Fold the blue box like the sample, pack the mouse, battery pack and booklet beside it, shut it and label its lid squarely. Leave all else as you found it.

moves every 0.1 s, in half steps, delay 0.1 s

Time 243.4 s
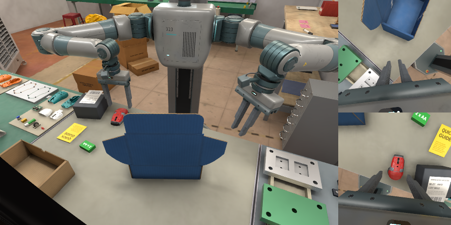C538 R439633428500600500402500519088e363568464 L557615367482598501451491587027e642564408

hold
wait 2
R499498504 L502500502
L504500503
hold
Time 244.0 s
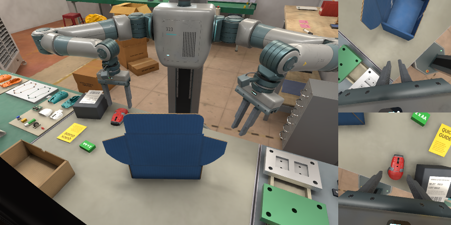C538 R439633428500600500402500519088e363568464 L558616367483598501451491587027e642564408

hold
hold
hold
R500522502500502500500 Le493510495
R498544502500504500500
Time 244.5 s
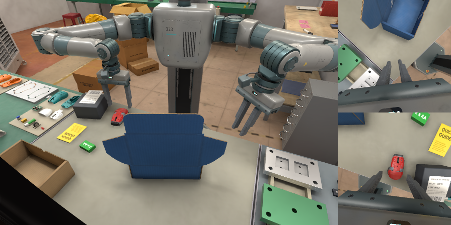C538 R439633428500600500402500519088e363568464 L558616367483598501451491587027e642564408

R497566504500506500500
R496566501
R497554504
R499538504
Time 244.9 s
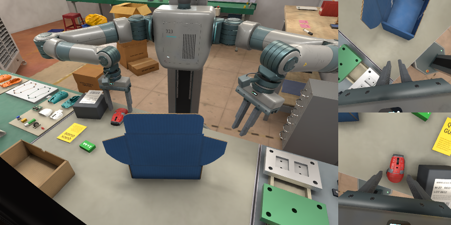C538 R439642428500600500402500521088e362574465 L558616367483598501451491587027e642565408

hold
R502506502500502500477
hold
hold
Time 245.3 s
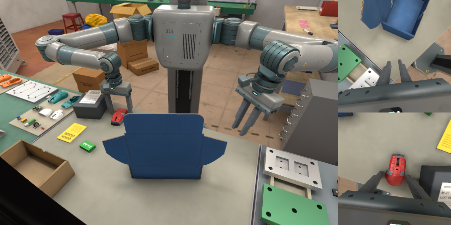C538 R439647428500600500402500522074e362577465 L558616367483598501451491587027e642565408

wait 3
R500496500
R500486500
R500466500
R500430502498496500500e500458498
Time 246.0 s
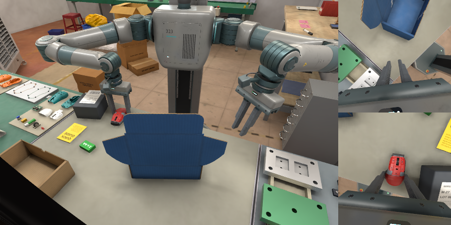C538 R439646428500600500403500522068e363576465 L558616367483598501451491587027e642565408

R502396500e501438494
R511378492500492502500e511426477
R527380478500492500500
R553412453500492500500
